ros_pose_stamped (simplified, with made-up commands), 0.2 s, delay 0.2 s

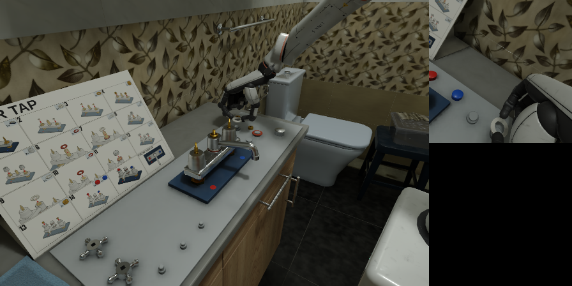R 713 -134 50, -2 14 -99, 96 27 2, 17, tips 24 38 155, 25 90 157, 9 63 93, -14 59 83, -31 58 75. Base. Camera 192 515 453, 60 -61 -52, -72 -69 -2
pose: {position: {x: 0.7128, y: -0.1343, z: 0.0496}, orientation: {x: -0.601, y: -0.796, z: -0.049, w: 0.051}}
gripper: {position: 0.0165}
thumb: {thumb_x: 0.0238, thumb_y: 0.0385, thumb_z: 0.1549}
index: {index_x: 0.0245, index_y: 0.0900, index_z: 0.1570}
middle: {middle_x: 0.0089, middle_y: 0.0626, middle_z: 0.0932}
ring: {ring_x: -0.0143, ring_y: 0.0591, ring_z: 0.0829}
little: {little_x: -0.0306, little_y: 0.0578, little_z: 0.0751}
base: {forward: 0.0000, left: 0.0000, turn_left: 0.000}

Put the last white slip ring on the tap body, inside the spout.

pose: {position: {x: 0.6832, y: -0.0803, z: 0.1109}, orientation: {x: -0.678, y: -0.732, z: -0.053, w: 0.048}}
gripper: {position: 0.0012}
thumb: {thumb_x: 0.0247, thumb_y: 0.0425, thumb_z: 0.1539}
index: {index_x: 0.0255, index_y: 0.0860, index_z: 0.1560}
middle: {middle_x: 0.0089, middle_y: 0.0621, middle_z: 0.0954}
ring: {ring_x: -0.0143, ring_y: 0.0591, ring_z: 0.0849}
little: {little_x: -0.0302, little_y: 0.0573, little_z: 0.0765}
